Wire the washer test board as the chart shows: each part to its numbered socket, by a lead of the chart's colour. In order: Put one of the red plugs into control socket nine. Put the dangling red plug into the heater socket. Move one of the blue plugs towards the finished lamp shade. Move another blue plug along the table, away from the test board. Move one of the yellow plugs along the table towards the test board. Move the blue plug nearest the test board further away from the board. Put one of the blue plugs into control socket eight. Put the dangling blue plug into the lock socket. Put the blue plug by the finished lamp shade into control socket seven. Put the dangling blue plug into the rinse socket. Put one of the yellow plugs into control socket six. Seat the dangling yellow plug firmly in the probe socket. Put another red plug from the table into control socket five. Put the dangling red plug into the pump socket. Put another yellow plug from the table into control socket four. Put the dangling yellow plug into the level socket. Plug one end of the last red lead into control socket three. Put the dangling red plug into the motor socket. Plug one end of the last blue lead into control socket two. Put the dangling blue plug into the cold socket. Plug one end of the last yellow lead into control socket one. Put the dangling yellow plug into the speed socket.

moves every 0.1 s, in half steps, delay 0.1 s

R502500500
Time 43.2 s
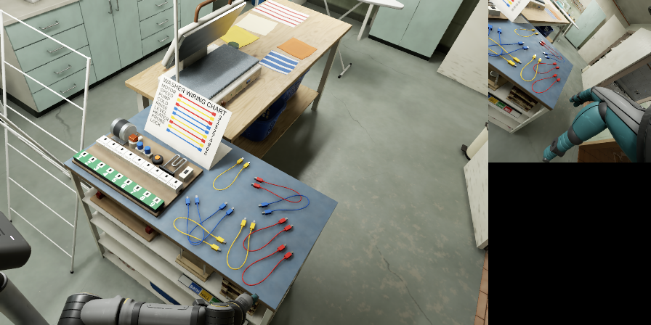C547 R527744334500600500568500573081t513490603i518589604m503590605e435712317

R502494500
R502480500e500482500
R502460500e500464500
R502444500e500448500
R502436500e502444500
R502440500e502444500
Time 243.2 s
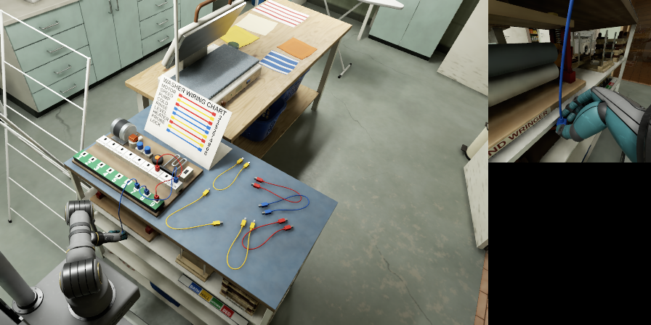C547 R399873465517569570598498478014t513523605i518550606m503550606e388770422

Rt500505500i500494499m500494499
Rt500505500m500495500
Rt500505500
Rt500505500
Rt500505499i499497499m501497499
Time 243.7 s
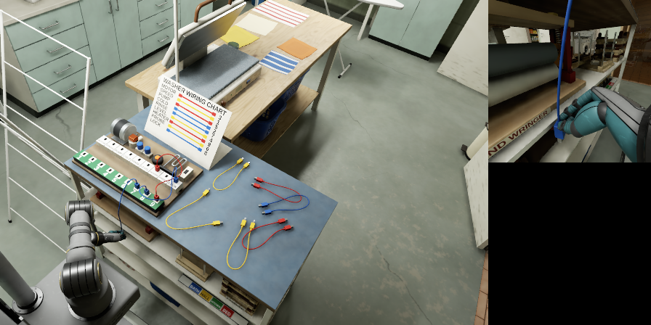C547 R399873465517569570598498478001t513529605i518542605m503543606e388770422

Rt501512496i499492497m501494497
Rt502519493i498488495m501491496
Rt502519492i499489495
Rt502520492i498491495m500489495
hold
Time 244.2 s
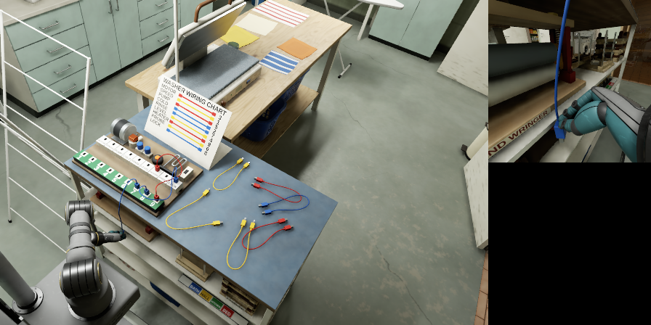C547 R399873465517569570598498478000t512532605i518537604m504545607e388770422

Ri500491496
hold
hold
Ri499490495
hold
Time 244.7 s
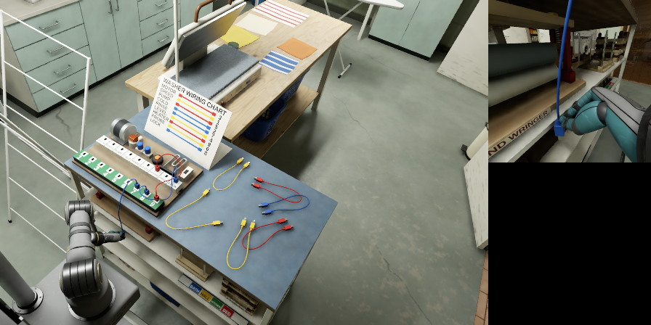C547 R399873465517569570598498478000t509535603i517537604m502539605e388770422

Rm502494497
hold
hold
hold
hold
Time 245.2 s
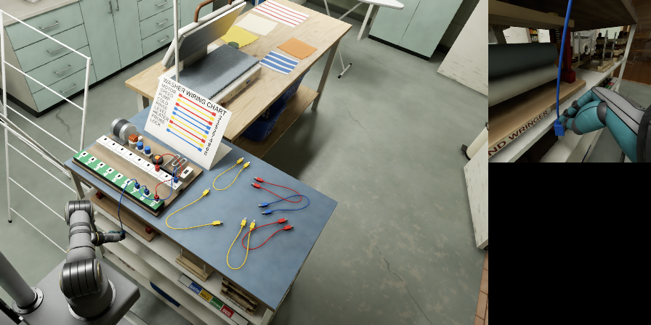C547 R399873465517569570598498478000t510537603i518536603m503540606e388770422

hold
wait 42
Rt504506497i499499499m501501498
Rt503490501i500515502m499514500
Rt502478501i502527502m500524500
Rt502479501i500521501m500517500
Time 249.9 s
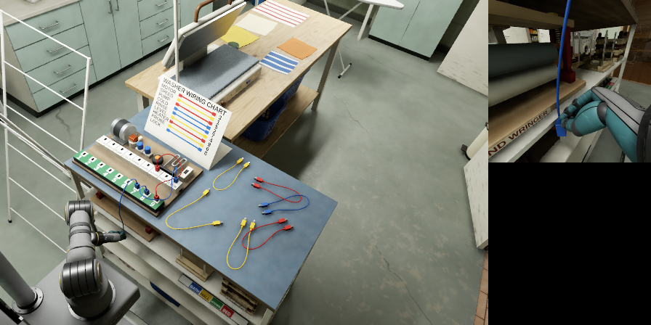C547 R399873465517569570598498478001t512532603i518544605m503548605e388770422

Ri499517500m501513500
Rt500494500
Ri499503500
hold
hold
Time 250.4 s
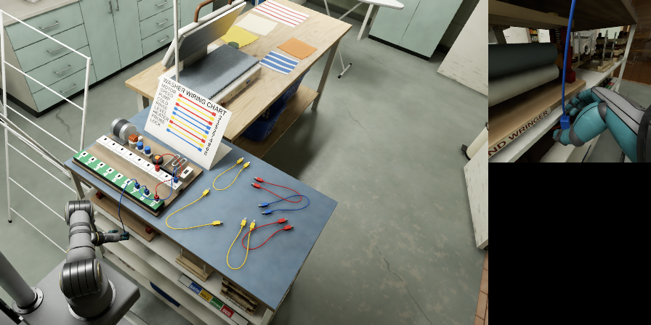C547 R399873465517569570598498478039t513514604i517565605m503565606e388770422

hold
hold
hold
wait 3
R501494496
R497476475
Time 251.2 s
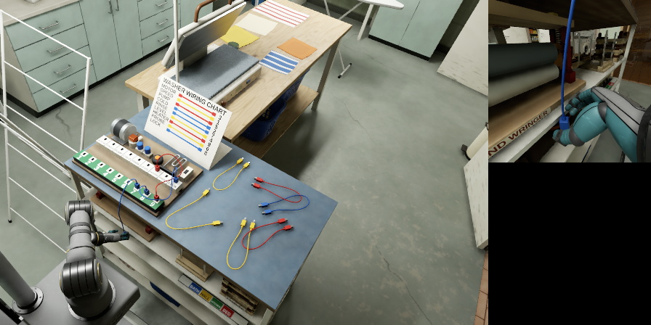C547 R399873465517569570598498478039t513514604i517565605m503565606e388770422

R491454453
R487440440
R487440440
R491452453
R494468466
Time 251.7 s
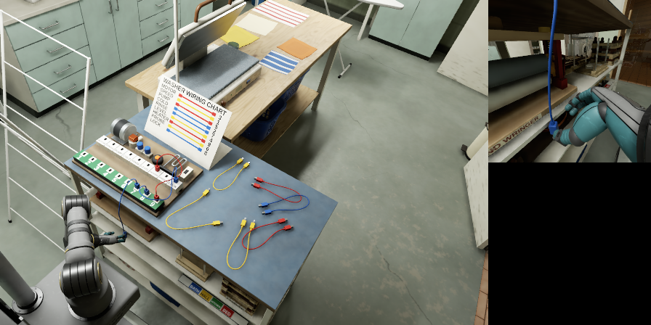C547 R397865457517569571598499478039t513514604i517565605m503565606e386761422

R498482481
hold
hold
hold
R508516510500502500500
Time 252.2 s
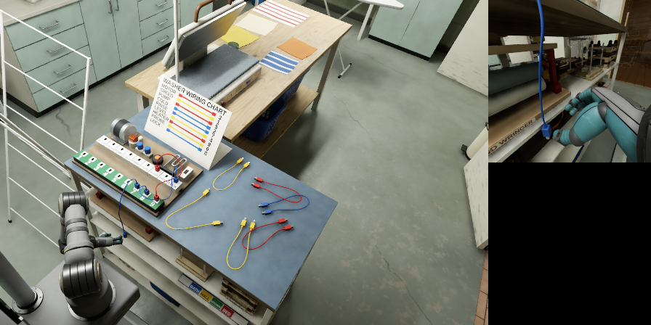C547 R396861452517569570598498478039t513514604i517565605m503565606e386757421

R514536521500504500500
R520552532
R521556539500504500500
R519552538
R517544536500502500500
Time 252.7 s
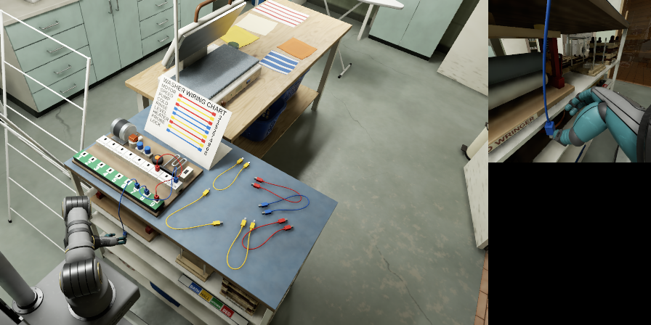C547 R399869457519569570597498476039t513514604i517565605m503565606e387764422

R512536531
R509526526
R506520520
R505514515
hold
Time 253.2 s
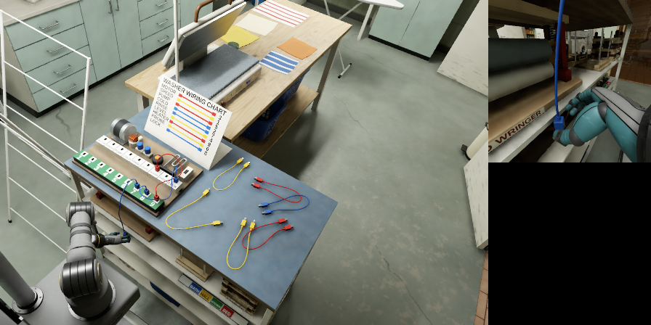C547 R401876463520569570597498475039t512514604i517565605m503565606e388772422

R503504507
hold
hold
Ri501501500
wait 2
R499494504i501501500
R495490505
R493484507
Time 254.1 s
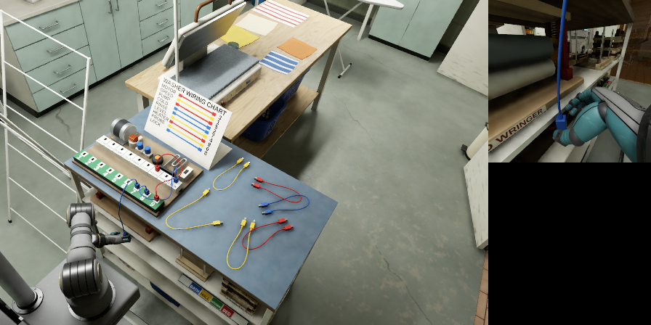C547 R401877464520569570597498475039t512514604i517565605m503565606e388773422

R491484506
R493488503
hold
hold
hold
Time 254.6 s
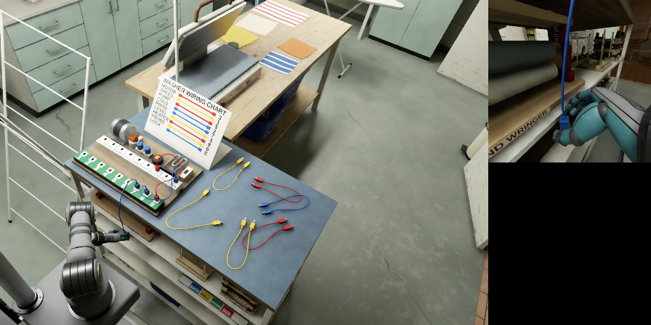C547 R400874465519569570597498475039t512514604i518565605m503565606e388771422

Rt500503500i500497500m500497500
Rt500505500i500495500m500495500
Rm500495500
Rt500504500i500495500m500494500
Rt500504500i500495500m500494500
Ri500495500m500494500
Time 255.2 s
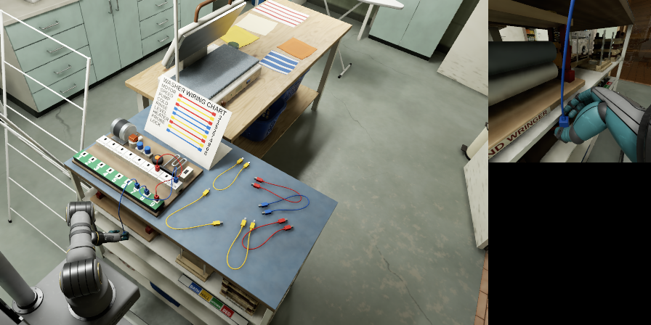C547 R400874465519569570597498475027t513519604i518559605m503558606e388771422

Rt500504500i500495500m500494500
Rt500504500i500495500m500494500
Rt500504500i500495500m500494500
Rt500504500i500495500m500494500
Rt500504500i500495500m500494499
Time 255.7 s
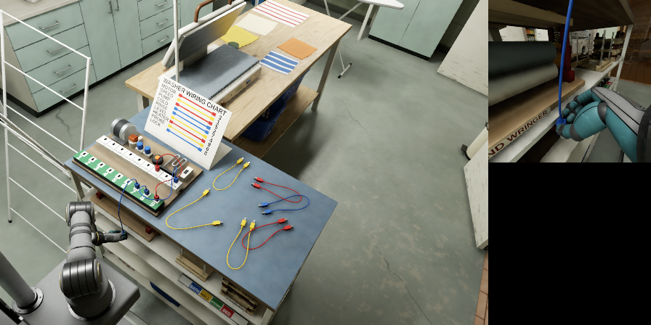C547 R400874465519569570597498475013t513524604i518551605m503549606e388771422

Rt500504500i500495500m500494499
Rt500505500i500495500
Rt500505500i500494500
Rt500505500
Rt500506498i499496498m500498499
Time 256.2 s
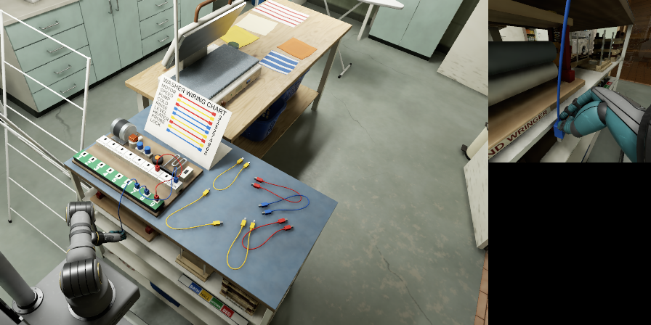C547 R400874465519569570597498475002t513529605i518544606m503543605e388771422

Rt501512495i499494496m500496497
Rt502519492i498488495m501491496
Ri499490496
hold
Ri501492496m500489495
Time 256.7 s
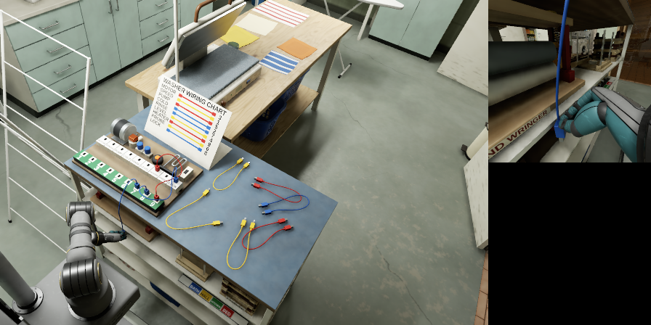C547 R400874465519569570597498475000t512531604i516538604m504545607e388771422

hold
hold
hold
Rt502515495i500496498m500493496
Rt501502498i500508501m500505499
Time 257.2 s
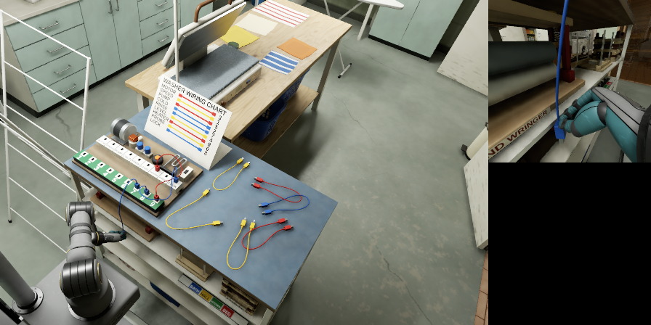C547 R400874465519569570597498475000t512531604i517538604m503545607e388771422

Rt500487500i501524503m500517500
Rt500481501i501521502m500518499
Ri500518500m500513499
Rm500507498
hold
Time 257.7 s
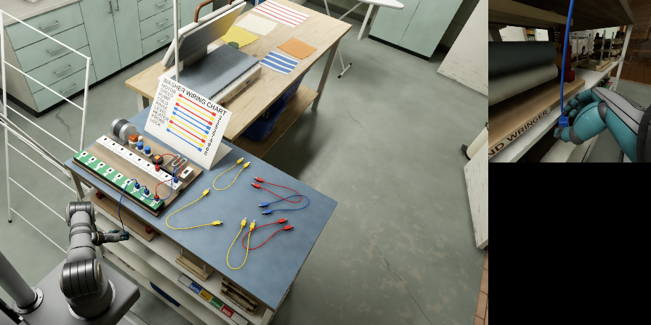C547 R400874465519569570597498475034t513516605i518562606m503563606e388771422

hold
hold
hold
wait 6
R496486487
R491464464
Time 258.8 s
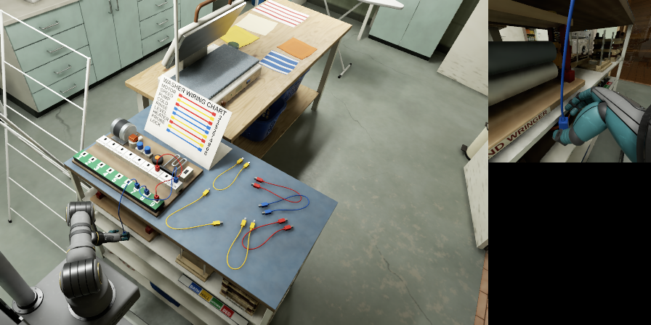C547 R400874465519569570597498475039t513513605i518565605m503565605e388771422

R486446446
R486440438
R488448447
R492460460
R495476475
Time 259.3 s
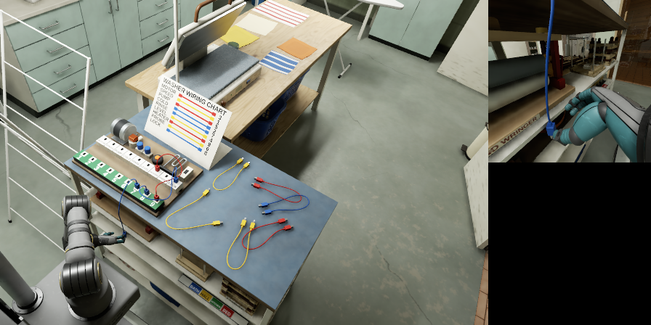C547 R397865456519569570597498475039t513513605i518565605m503565605e386762422

R498486487
hold
hold
hold
R508516512
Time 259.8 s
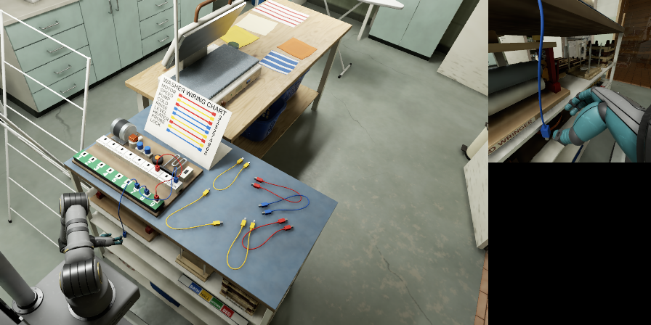C547 R396862453519569570597498475039t513513605i518565605m503565605e386758421

R514534523502502500500
R519550536
R521556541
R519552540
R515544538
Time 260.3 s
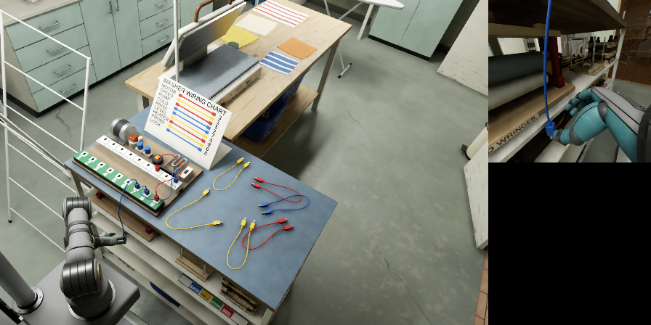C547 R399870458520568570597498474039t513513605i518565605m503565605e387765422

R512534531
R509526526
R506520520
R505514515
hold
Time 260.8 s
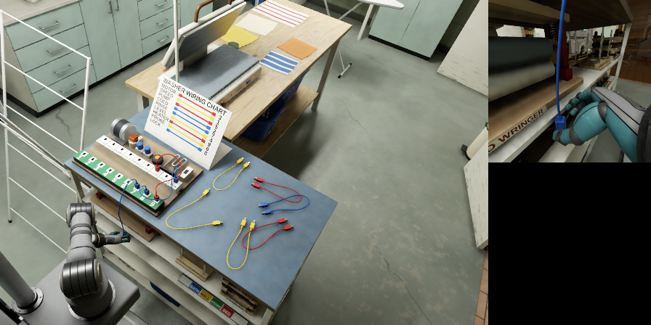C547 R401876464520568570597498474039t513513605i518565605m503565605e388773421

R503504507
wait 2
Ri501502501
hold
Ri501503501
hold
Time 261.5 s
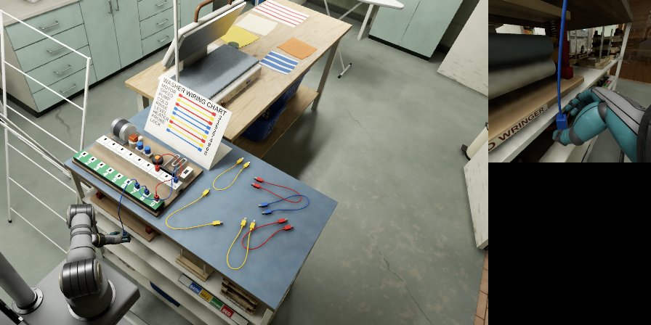C547 R401877465520568570596498474038t513513605i517563605m503565605e388775421

R505500507
R506500511i502504501
R507500516
Ri502505500
hold
Ri503506500
hold
Ri503506501
hold
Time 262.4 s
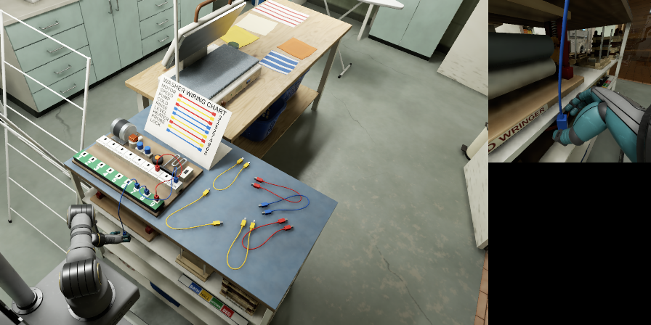C547 R401877465521569570596498473038t513513605i517564604m503565605e388775421

Ri504507502
Rt500504500i502502502m501498501
Rt500506500i501497501m501496501
Ri501496500m500495500
Rt500505500i501495500m500494500
Rt500505500i502496501m500494500
Rt500505500i502497501m500495500
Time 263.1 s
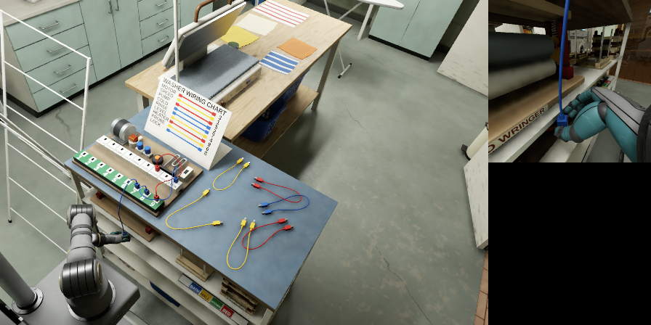C547 R401877465521569570596498473026t513520605i516558605m504559605e388775421

Rt500505500i502496501m500494500
Rt500505500i501495500m500494500
Rt500506500i501495500m500494500
Rt500506500i501495500m500494500
Rt500502499i501501500m500499499
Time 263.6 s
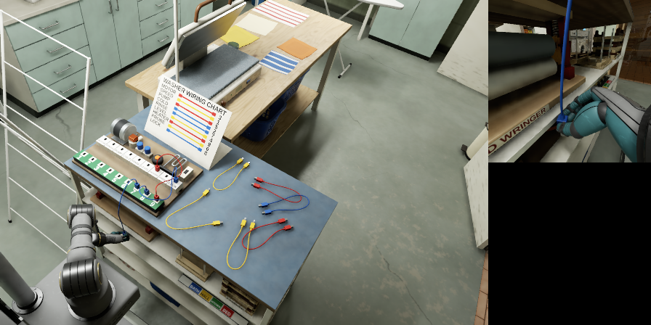C547 R401877466520569570596498474012t513526605i517550605m504551606e389775421

Rt501509497i501498499m500498498
Rt501516494i500494497m500496497
Rt502519493i500491497m500494498
hold
Ri500491497
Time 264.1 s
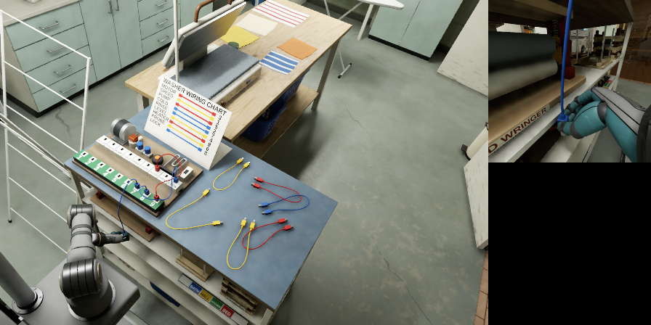C547 R401877466520569570597498474009t513528604i517549604m503550605e389775421

hold
Rt501517494
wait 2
R494490491
R485482475
R469472459502496500500
R461464452500490498500t501512496i500494498m501496498
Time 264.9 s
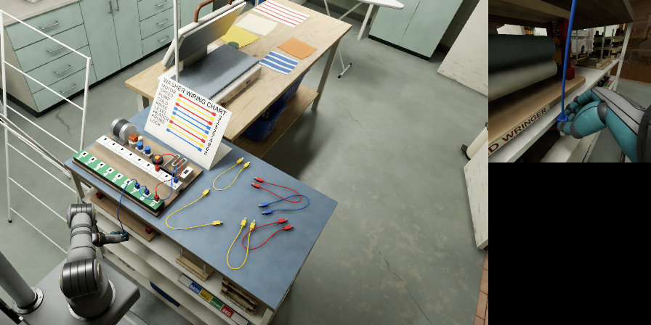C547 R400876465520568570597498474009t513528604i517549605m503550605e388774421

R448448465503476496500
R440434482505462495500
R432418505508444491500t500512496
R427406520510432490500
R422394532512424490500
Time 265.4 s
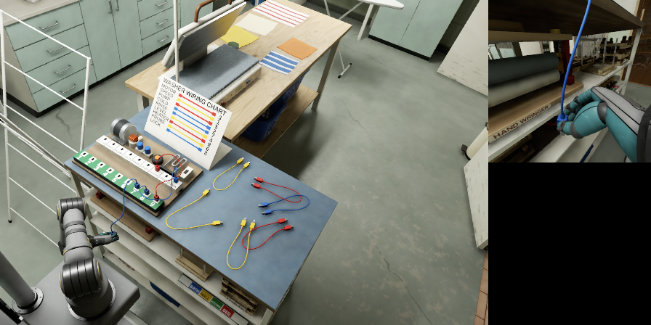C547 R389866459508566574600496492010t513528604i518550605m504550605e382763420

R418386533512422490500t501513496i500493498m500495498
R418376533514422492500t501514495i499492497m500494498
R420368531513422494500t501516494i499490496m500494497
R429358531515422495500t501517494
R437350530517420497500m500494497
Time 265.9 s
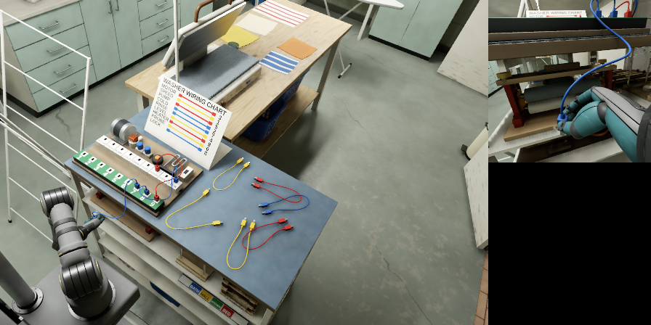C547 R372843466471561574589489544009t513528604i517549605m504550605e378743414

R456342528517420497500e549378446
R479338526516422499500e568380442
R507336526515424499500
R535338529513426498500
R561344534509432496500
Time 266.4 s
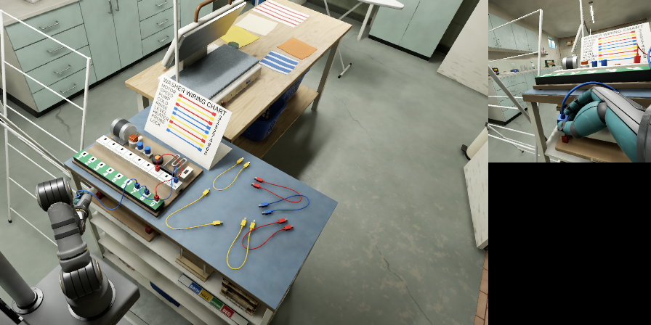C547 R362811471436554555553480582009t513528604i517549605m504550605e388718404

R579350542504440493500
R596362553498454489500
R607374566492468486500
R619394580487488485500
R622414593482506486500t501515495i500492497m500495498
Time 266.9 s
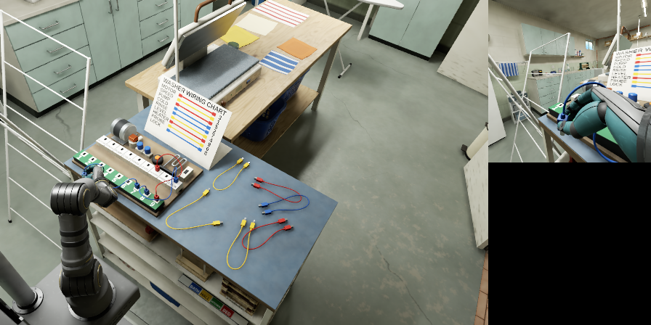C547 R375782479422556527517477596009t513528604i517549605m504550605e407704391

R624438604478524488500t501512496i500493498e511510516
R623456610478538489500
R622474614479550492500t501514495i500492497
R619488611483560495500t501516495i500491497m500494498
R609504601488562498500t501518493i500490496
